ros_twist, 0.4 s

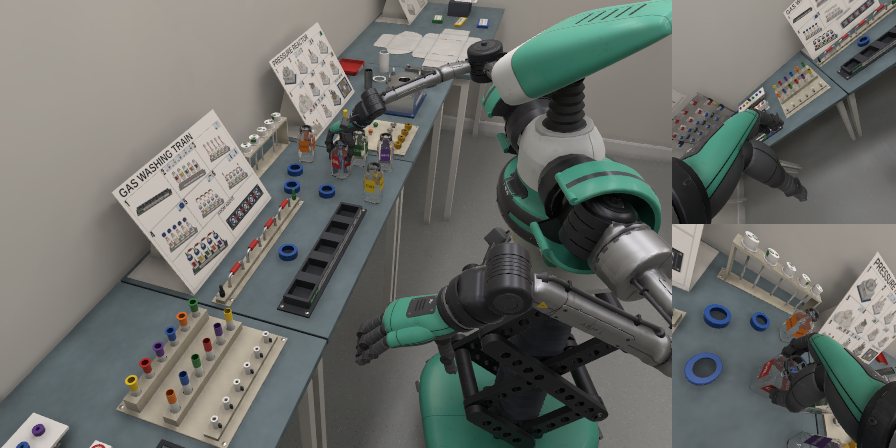R 469 -494 76, 0 -1 -100, 76 -64 1, 44, tips 15 18 124, 24 77 125, 6 78 125, -10 40 58, -21 40 53. L 378 433 298, -1 0 -100, -94 34 1, 96, tips 15 12 123, 21 -106 124, 4 -106 125, -13 -107 122, -28 -104 102. Base. Camera 469 911 908, 1 -79 -62, -100 0 -2

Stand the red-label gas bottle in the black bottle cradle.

right_twist: {linear: {x: 0.027, y: 0.144, z: 0.072}, angular: {x: 0.00, y: 0.00, z: 0.12}}
right_gripper: {position: 0.029}
right_thumb: {thumb_x: 0.000, thumb_y: 0.000, thumb_z: 0.000}
right_index: {index_x: 0.000, index_y: 0.000, index_z: 0.000}
right_middle: {middle_x: 0.000, middle_y: 0.000, middle_z: 0.000}
right_ring: {ring_x: 0.000, ring_y: 0.002, ring_z: -0.004}
right_little: {little_x: 0.000, little_y: 0.000, little_z: 0.000}
left_twist: {linear: {x: 0.000, y: 0.000, z: 0.000}, angular: {x: 0.00, y: 0.00, z: 0.00}}
left_gripper: {position: 0.096}
left_thumb: {thumb_x: 0.000, thumb_y: 0.000, thumb_z: 0.000}
left_index: {index_x: 0.000, index_y: 0.000, index_z: 0.000}
left_middle: {middle_x: 0.000, middle_y: 0.000, middle_z: 0.000}
left_ring: {ring_x: 0.000, ring_y: 0.000, ring_z: 0.000}
left_little: {little_x: 0.000, little_y: 0.000, little_z: 0.000}
cmd_vel: {linear: {x: 0.000, y: 0.000}, angular: {z: 0.000}}
